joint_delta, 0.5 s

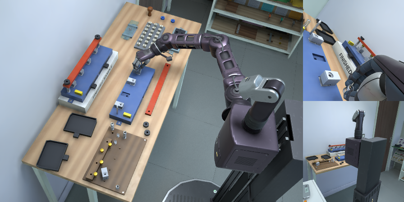R joints 70 82 -92 70 163 -41 -89, 491 -461 80, 32 20 -93, 79 49 38, 4, tips 13 31 104, 20 49 106, 5 47 105, -9 36 47, -18 35 43. Torso joints 707. Base. Camera 381 614 1284, 1 -59 -80, -99 -13 8

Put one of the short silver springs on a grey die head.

R392487616428517459472496t502511496i499493497m500496498r500500500l500500500
